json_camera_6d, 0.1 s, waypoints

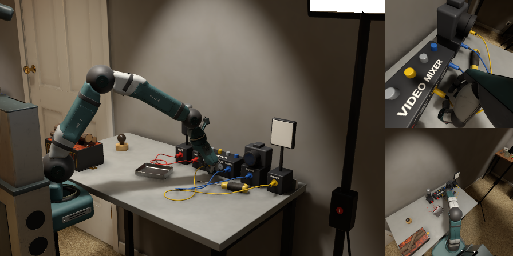R 54 162 1702, -14 64 75, 67 62 -41, 11, tips 18 29 107, 18 66 108, 6 43 74. Camera 669, 1 -96 -28
{"arm": {"position": [0.054, 0.162, 1.702], "rotation": [0.733, -0.443, 0.516, 0.666, 0.624, -0.410], "gripper": 0.011, "thumb": [0.018, 0.029, 0.107], "index": [0.018, 0.066, 0.108], "middle": [0.006, 0.043, 0.074]}}

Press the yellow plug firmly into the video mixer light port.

{"arm": {"position": [0.055, 0.157, 1.698], "rotation": [0.724, -0.448, 0.525, 0.674, 0.621, -0.400], "gripper": 0.011, "thumb": [0.017, 0.029, 0.107], "index": [0.017, 0.066, 0.108], "middle": [0.006, 0.043, 0.075]}}
